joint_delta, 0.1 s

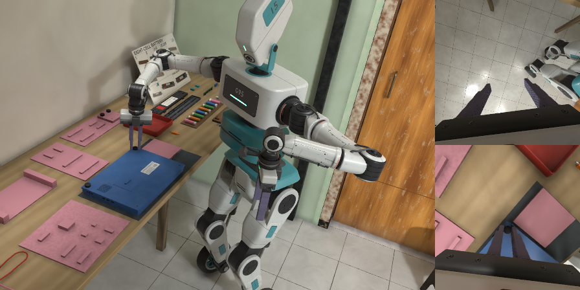R joints 67 68 -78 112 -102 84 163, 403 -329 49, 0 0 -100, -88 48 0, 21. L joints 80 89 -70 133 -83 97 9, 304 355 175, 0 -1 -100, -57 -82 1, 94. Torso joints 366. Base. Camera 1185 1168 1094, -55 -66 -51, -81 58 12

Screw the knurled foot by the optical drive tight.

R500500500500500500504515 B500500500
